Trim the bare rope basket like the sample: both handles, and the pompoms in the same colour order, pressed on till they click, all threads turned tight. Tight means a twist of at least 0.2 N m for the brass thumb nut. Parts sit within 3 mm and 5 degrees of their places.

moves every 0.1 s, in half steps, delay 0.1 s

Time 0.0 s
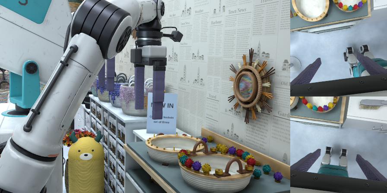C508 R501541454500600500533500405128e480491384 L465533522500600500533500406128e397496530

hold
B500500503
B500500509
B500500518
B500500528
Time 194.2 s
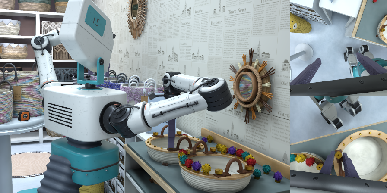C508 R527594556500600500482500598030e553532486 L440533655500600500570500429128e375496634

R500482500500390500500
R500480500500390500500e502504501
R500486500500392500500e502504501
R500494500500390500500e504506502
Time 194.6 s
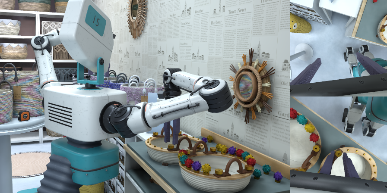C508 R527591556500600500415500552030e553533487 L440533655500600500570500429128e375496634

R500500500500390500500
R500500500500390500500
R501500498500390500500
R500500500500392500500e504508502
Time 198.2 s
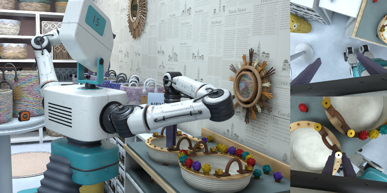C508 R527595556500600500435500424023e556540488 L440533655500600500570500429128e375496634

R500500500500610500500
R500500500500610500500
R500500500500610500500e495488496
R500500500500610500500
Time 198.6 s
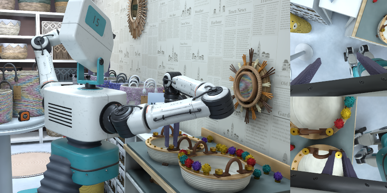C508 R527595556500600500400500499023e555538487 L440533655500600500570500429128e375496634

R500500500499610502500
R498500499499610502500e495488496
R498500499500610500500
R498500499500610500500
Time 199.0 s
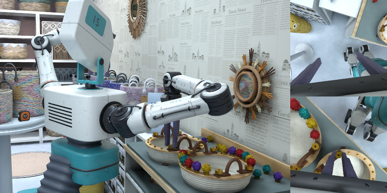C508 R527595556500600500433500574023e554535486 L440533655500600500570500429128e375496634

R500500500500610500500e494486495
R500500500500610500500
R500500500500610500500
R500500500500608500500
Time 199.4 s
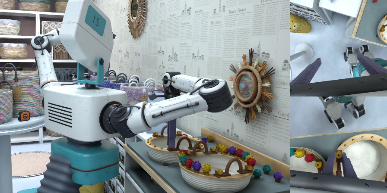C508 R527595556500600500511500599023e553533486 L440533655500600500570500429128e375496634

R500500500500608500500e493486496
R500500500500586500500
R500500500500540500500
R500500500500510500500
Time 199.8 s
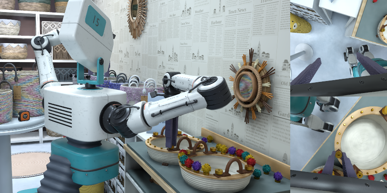C508 R527595556500600500564500577023e552531485 L440533655500600500570500429128e375496634

hold
hold
R500500500500498500510
R500500500500498500507
hold
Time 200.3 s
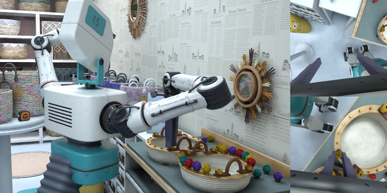C508 R527595556500600500564500577023e552531485 L440533655500600500570500429128e375496634

hold
hold
hold
R499500502500476500500
R500500500500430500500
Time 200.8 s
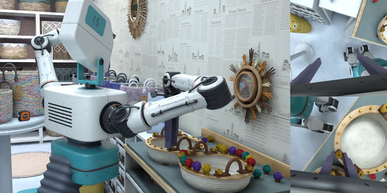C508 R527595556500600500562500578030e552531485 L440533655500600500570500429128e375496634

R500500500500400500500e504508500
R500500500500392500500
R500494500500390500500
R500486500500390500500
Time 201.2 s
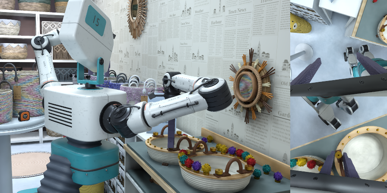C508 R527595556500600500493500600030e553533486 L440533655500600500570500429128e375496634

R500482500500390500500e502502501
R500482500500390500500e502500501
R501486498500392500500e504506502
R501494498500392500500e505512503
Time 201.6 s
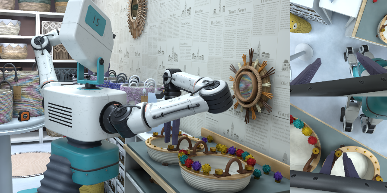C508 R527591556500600500421500561030e554534487 L440533655500600500570500429128e375496634

R500500500500390500500
R500500500500390500500
R500500500500390500500e504508502
R500500500500390500500
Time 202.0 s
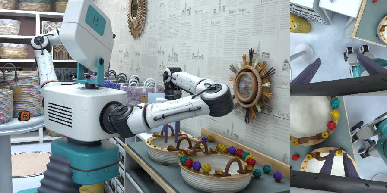C508 R527590556500600500402500481030e555537488 L440533655500600500570500429128e375496634

R500500500500390500500
R500500500500390500500
R500504500500390500500e503508504
R498512499500390500500
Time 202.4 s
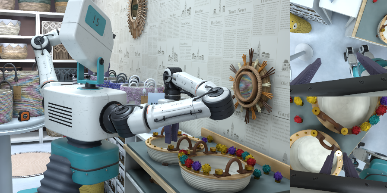C508 R527590556500600500449500414030e556540489 L440533655500600500570500429128e375496634

R500518500500392500500
R500520500500392500500e504516500
R500516500500390500500e504514502
R500506500500390500500e505514504
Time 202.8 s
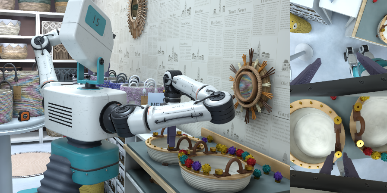C508 R527594556500600500530500405030e557543489 L440533655500600500570500429128e375496634

R500502500500390500500
R500500500500390500500e502506505
R500500500501416498500
R500500500501460498500
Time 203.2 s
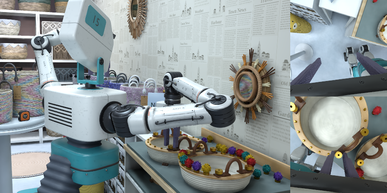C508 R527595556500600500590500457030e558545490 L440533655500600500570500429128e375496634

hold
hold
R500500500500500500469
hold
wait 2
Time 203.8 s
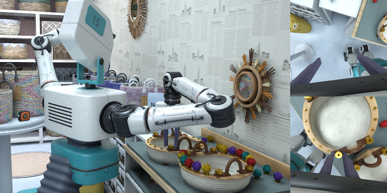C508 R527595556500600500594500466030e558546490 L440533655500600500570500429128e375496634

hold
hold
R500500500500508500500
R500500500500548500500
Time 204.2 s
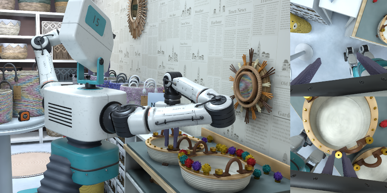C508 R527595556500600500594500465024e558546490 L440533655500600500570500429128e375496634

R500500500499590502500
R500500500499608502500e495486496
R500500500500610500500
R500500500500610500500
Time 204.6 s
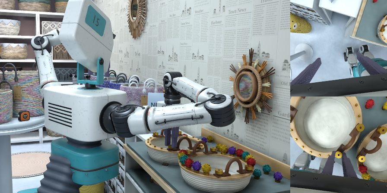C508 R527595556500600500552500414024e557543489 L440533655500600500570500429128e375496634

R500500500500612500500
R500500500500612500500e495488496
R500500500500610500500
R501500498500610500500
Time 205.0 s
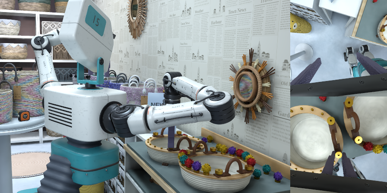C508 R527595556500600500470500405024e557541488 L440533655500600500570500429128e375496634

R501500498500612500500e495488496
R501500498500612500500
R500500500500610500500
R500500500500610500500e495488496
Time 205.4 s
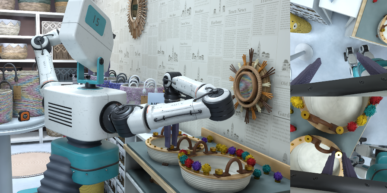C508 R527595556500600500408500460024e556539488 L440533655500600500570500429128e375496634

R500500500500612500500
R500500500500612500500
R498500499500606500500e495488496
R498500499500584500500
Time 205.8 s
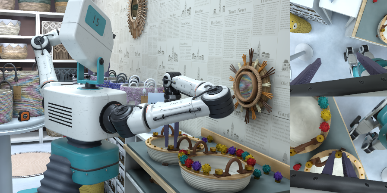C508 R527595556500600500409500542024e555537487 L440533655500600500570500429128e375496634

R498500499499560502500
R500500500499550502500
R500500500500548500500
R500500500500548500500
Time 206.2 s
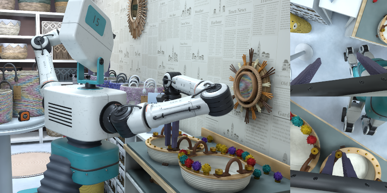C508 R527595556500600500438500579024e554536487 L440533655500600500570500429128e375496634

R500500500500546500500
R500500500500534500500
R500500500500496500500
hold
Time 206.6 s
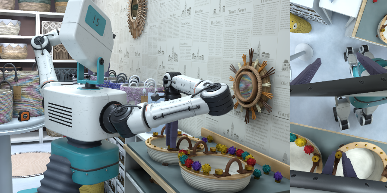C508 R527595556500600500461500592023e554536487 L440533655500600500570500429128e375496634

hold
hold
hold
R500500500500528500500
R500500500500556500500
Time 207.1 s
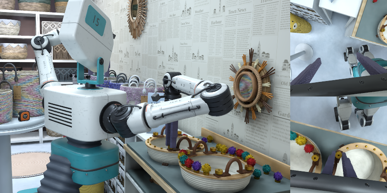C508 R527595556500600500458500591023e554536487 L440533655500600500570500429128e375496634

R500500500501570498500
R500500500501576498500e495490496
R500500500500572500500
R500500500499562502500
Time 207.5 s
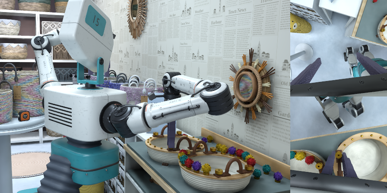C508 R527595556500600500510500600024e554534486 L440533655500600500570500429128e375496634

R502500501500536500500
R500500500500514500500
hold
hold
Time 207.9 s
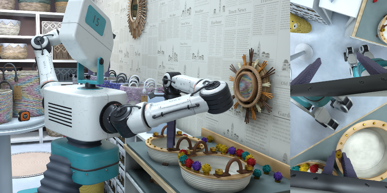C508 R527595556500600500531500595023e554534486 L440533655500600500570500429128e375496634

R500500500500502500510
R500500500500502500507
hold
hold
R502494501
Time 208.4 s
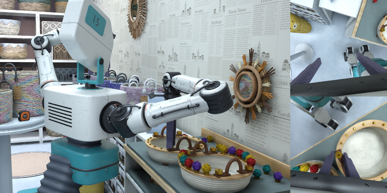C508 R527595556500600500532500595030e554534486 L440533655500600500570500429128e375496634

R506468501
R515440501500502500500e490478497
R545426504500518500500e488476497
R577428507500538500500
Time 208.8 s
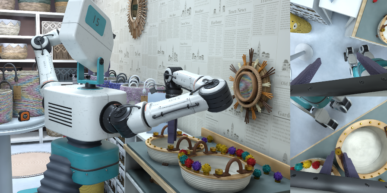C508 R530586556500600500535500594030e552531485 L440533655500600500570500429128e375496634

R601456507500552500500
R615488510498562499500
R622514511498570499500
R622530511499572497500
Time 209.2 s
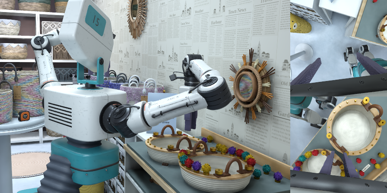C508 R552578558499600500570501571030e553532486 L440533655500600500570500429128e375496634

R617540511499572497500
R615548510499572497500e509506522
R611558510499566497500e511506528
R605562509500558496500
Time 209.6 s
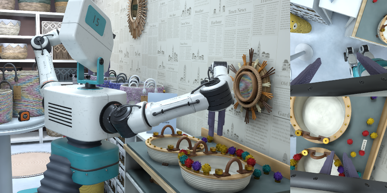C508 R578587561499600500597502524030e555533492 L440533655500600500570500429128e375496634

R581558508502542496500
R553548506501524498500
R526528502499512497500
hold
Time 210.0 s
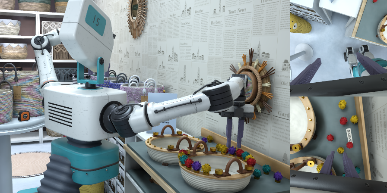C508 R593598562499600500600501497030e557536497 L440533655500600500570500429128e375496634

R500502500501500498500
hold
R500504500500500500510
R502518501
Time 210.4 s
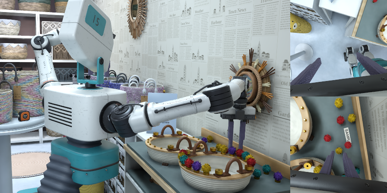C508 R594599562500600500600500496030e557536496 L440533655500600500570500429128e375496634

R502536501
R503544499
R501544498
R500538500
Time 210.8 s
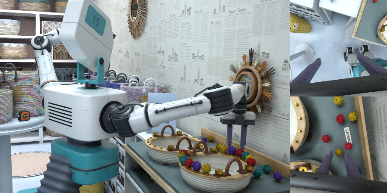C508 R594606562500600500600500496040e558540496 L440533655500600500570500429128e375496634

R500528500
R500520500
R500512500
R500506500
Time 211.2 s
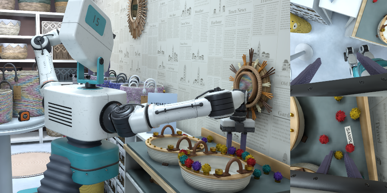C508 R594612562500600500600500496040e559541496 L440533655500600500570500429128e375496634

hold
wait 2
R500500500500500500460
hold
hold
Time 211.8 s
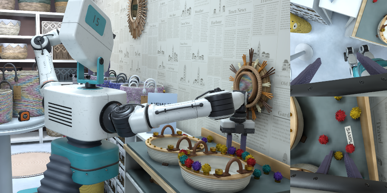C508 R594613562500600500600500496040e559541496 L440533655500600500570500429128e375496634

hold
hold
hold
R498482499
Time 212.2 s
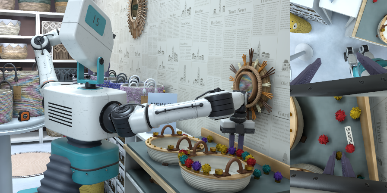C508 R594613562500600500600500496016e559541496 L440533655500600500570500429128e375496634

R494452499500498500500
R478426500501492498500
R457410501500482500500e486466487
R436410500500472500500e484464483
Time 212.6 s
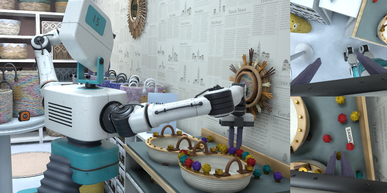C508 R590601562500600500600500501015e557536494 L440533655500600500570500429128e375496634

R416420499499464502500
R403436497499460502500
R396450498499456502500
R390460497499454502500
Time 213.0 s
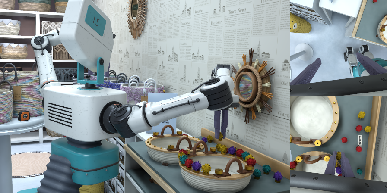C508 R571584561501600500596499529015e554532489 L440533655500600500570500429128e375496634

R385470497499452502500
R383480498499452502500
R382488500498454504500
R382498500498456504500e493476510
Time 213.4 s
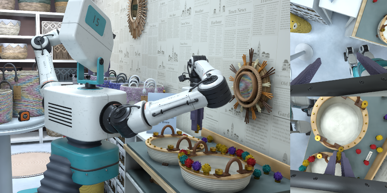C508 R546578561502600500579499561015e552529488 L440533655500600500570500429128e375496634

R381508497499460502500e491472513
R392522498501466503500
R415542501500474504500
R446550500500484504500
